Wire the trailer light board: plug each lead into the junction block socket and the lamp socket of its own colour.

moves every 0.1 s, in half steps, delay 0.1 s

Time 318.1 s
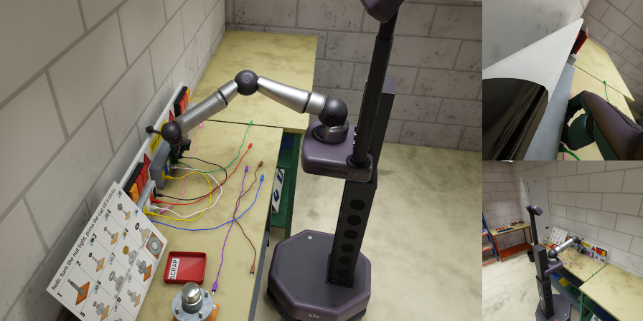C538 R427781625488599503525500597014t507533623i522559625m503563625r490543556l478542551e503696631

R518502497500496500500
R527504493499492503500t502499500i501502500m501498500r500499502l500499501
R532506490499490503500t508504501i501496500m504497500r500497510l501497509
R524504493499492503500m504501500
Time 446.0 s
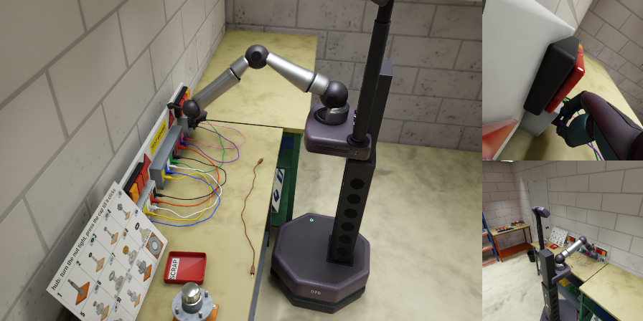C538 R440782684489598517521486597004t512537623i524558627m506556625r490542556l478542551e513685666

Rt503493501i501507500m500508500r500498508
Rt503490501i502507499m500509500r500499505l501498506
R501498502t503489501i501506499m500509501l500499504
R503496501t501495500i500502499m500504500r500500502l500500502
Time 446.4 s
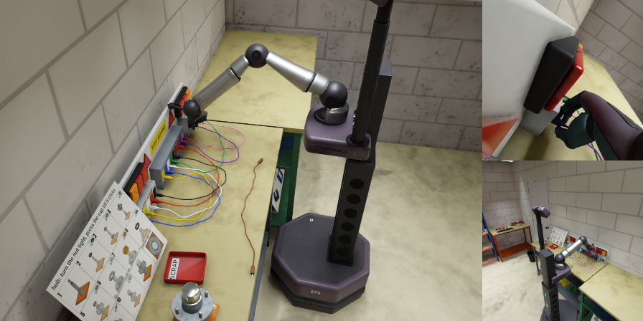C538 R440782684489598516520486597019t515530624i524564626m507564625r490541563l479539558e513685667

R512484499t500499500m500501500r500500502l500500501
R526468492500502500500t499501500m500499500r500500502
R556454476500512500500
R586448453497526499500
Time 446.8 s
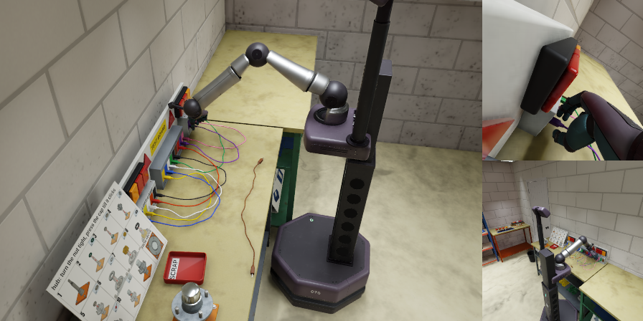C538 R442780683489598517521486597023t515528624i524566625m507566625r490541565l479539559e515680667

R609458432496550501500
R620472420493574500500
R620488413493590500500
R617494409493598500500
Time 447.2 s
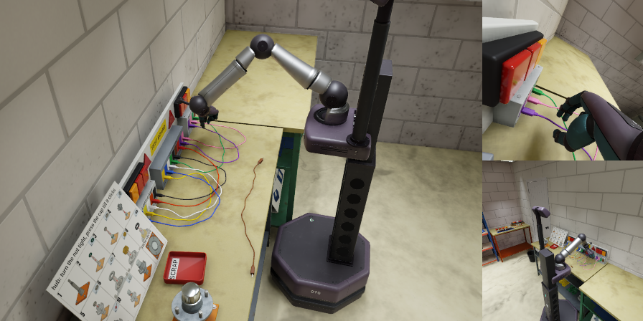C538 R457774674491598517541488590023t515528624i524566625m507565625r490541565l479539559e518674666

R617498409494600502500
R619498408492600503500
R620498410493600505500e517478510
R620498410493600505500
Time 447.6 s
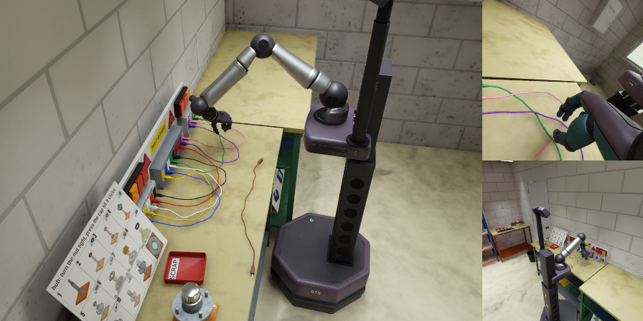C538 R476773659499599516583492556023t515528624i524566625m507565625r490541565l479539559e519673665

R618498411493602505500e530474540
R620502410495602506500e535490575
R617508412496602505500e539508602
R613516414497596507500e542522610
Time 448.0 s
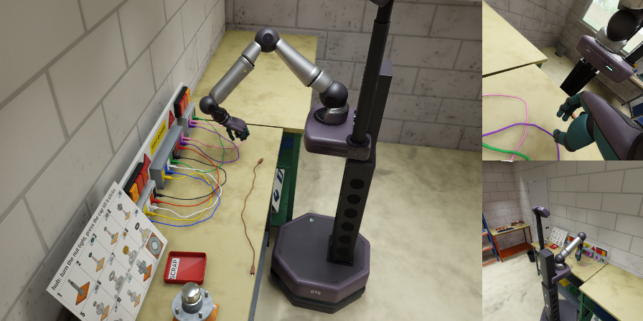C538 R497773643503599512600498497023t515528624i524566625m507565625r490541565l479539559e525668675

R601532425498580504500e530540600
R583546438498560504500e516552584
R560546456497536502500e502554559
R538536471498520501500e497544538
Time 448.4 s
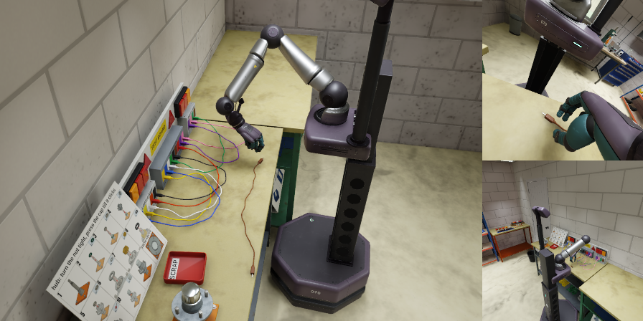C538 R513779631505599510590500456023t515528624i524566625m507565625r490541565l479539559e529675688

R521520485
hold
hold
hold
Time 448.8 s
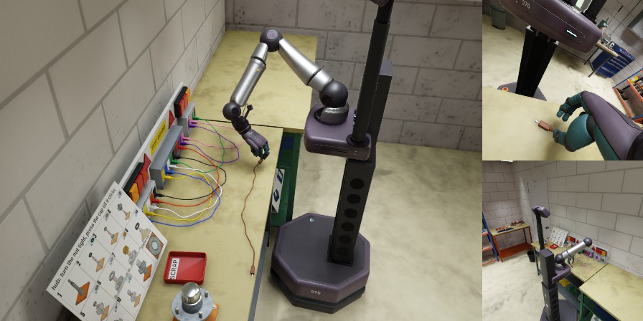C538 R516782628505599510587500451023t515528624i524566625m507565625r490541565l479539559e528678691

hold
R505506504e500512510
R506516508e500524517
R510530515e500538529
R512540521498500501500
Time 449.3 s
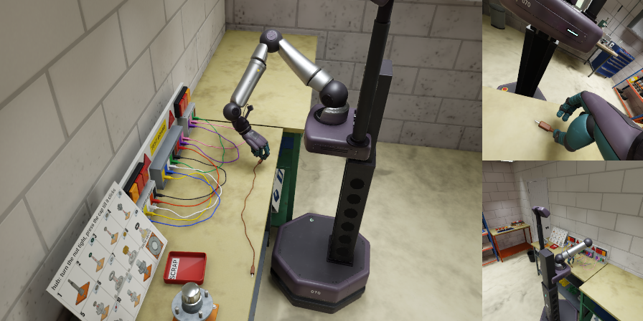C538 R517784629505599510587500450023t515528624i524566625m507565625r490541565l479539559e528681693

R511544519
R509542516
R506532508
R505522504
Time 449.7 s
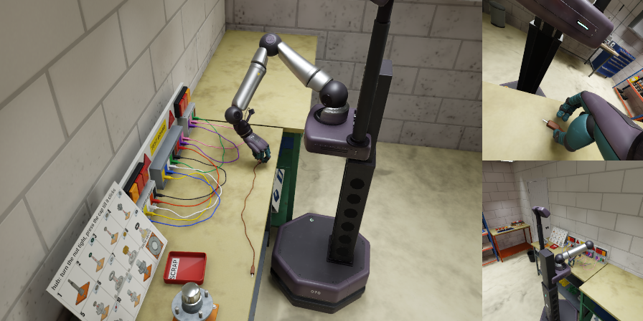C538 R518791632505599509587500450023t515528624i524566625m507565625r490541565l479539559e528686696

R503512501
R501506502t500504500i500495500m500495500
R501504502i500491500
Rt500504500i500496500m500495500
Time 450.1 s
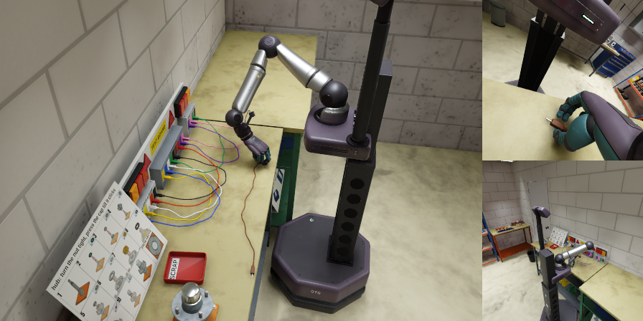C538 R518793632505599509587500450020t515529624i524564625m507564625r490541565l479539559e527687695

R503502501t500504500i500495500m500495500
Rt500504500
Rt500499500i500499500m499500500
Rt502516494i498494497m499494497r500500499l500500499
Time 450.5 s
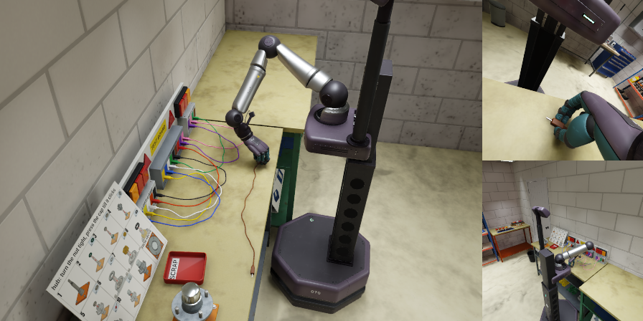C538 R519793632505599509587500450011t515533625i524558626m507558625r490541565l479539559e527687696

Rt503530487i497487494m499488493r500500497l501500497
Rt504533484i497485493m499485492
Rt504531485i497484493r500500497l501501497
Ri497483493r500500497
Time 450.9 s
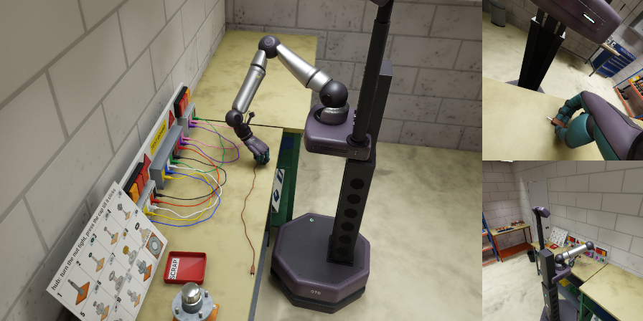C538 R519794632505599509587500450007t515536623i523558625m505558624r490541563l479539556e527688695

Rt504530486l500500498
Rt504529486i498484493r500500497l500500498
Rt503527488m501487494l500501498
Rt503526488i498485494r500501497l500501498
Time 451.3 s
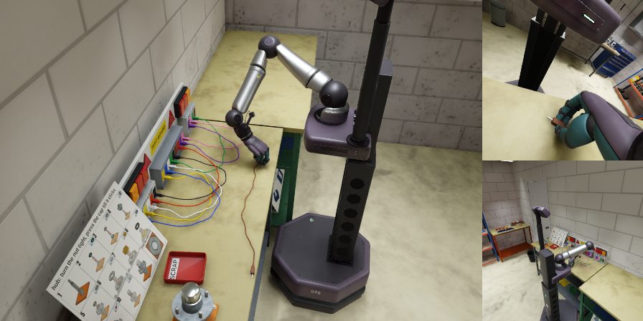C538 R519794632505599509587500450007t515536623i522558625m505557624r490541559l479540554e527688695

Rt502525489i499486494m500488494l500501498
Rt502524490i499487495m499489495
Rt502523491r499501499l500501499
Rt502522491i497488495
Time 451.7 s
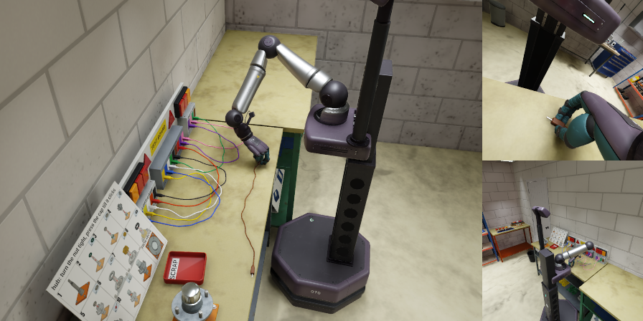C538 R518794632505599509587500450007t515536623i524557625m507558624r490542557l478541551e527688695

R501492502t502521492i498489496m498490496r500501499
R501478502t502520492i498490496r500501499
R496450508502494499500
R488420521503484498500
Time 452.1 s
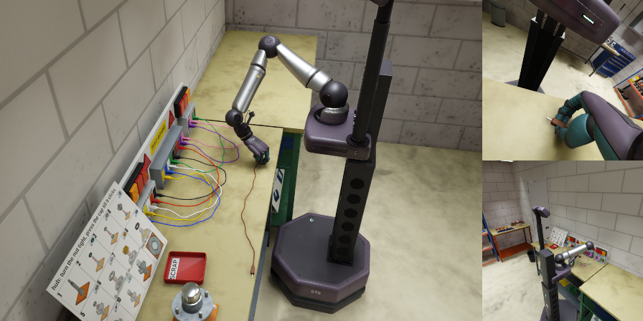C538 R518793632505599509587500450007t515535624i524557625m506558625r490543556l478542551e528687696

R472402541506466498500
R457402561508448497500
R442422581511432498500
R429452595513420498500
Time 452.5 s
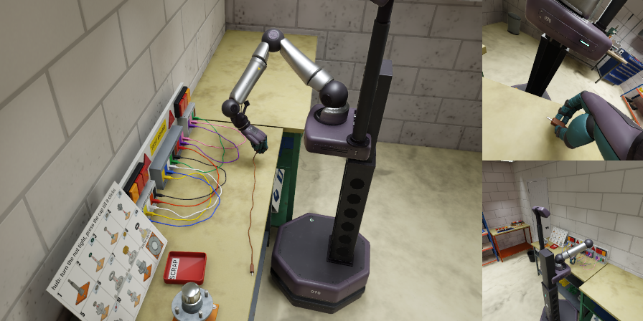C538 R515779637504599512593500464007t515535624i524557625m506558625r490543556l478542551e531679694

R423478604516416499500
R421496611517414500500
R420504613518416502500
R420508616517416503500e495502496
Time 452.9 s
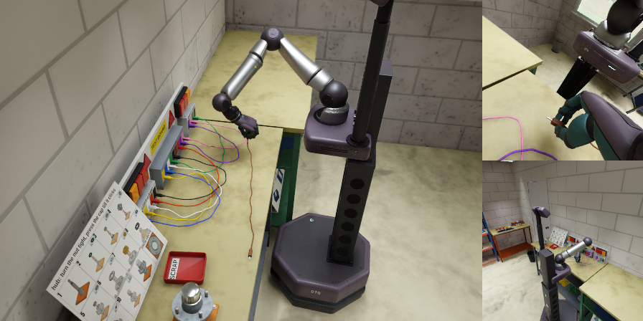C538 R501773656497598520599501514007t515535624i524557625m506558625r490543556l478542551e528676689

R420508616516416506500e503498505
R421508618515414507500
R421508618514414510500
R419508619512414511500
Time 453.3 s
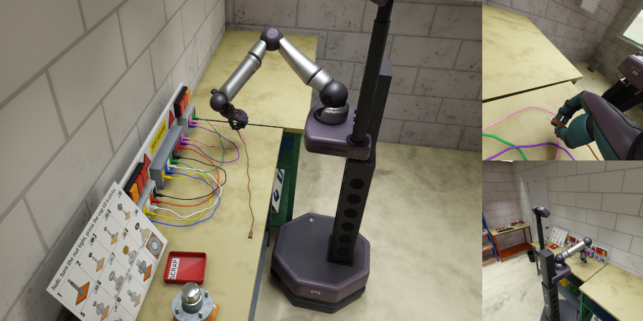C538 R489774672485596523585500552007t515535624i524557625m506558625r490543556l478542551e529676690

R419508619511414512500
R420508621509414513500
R420512616507418514500
R415518610506424513500e544510550
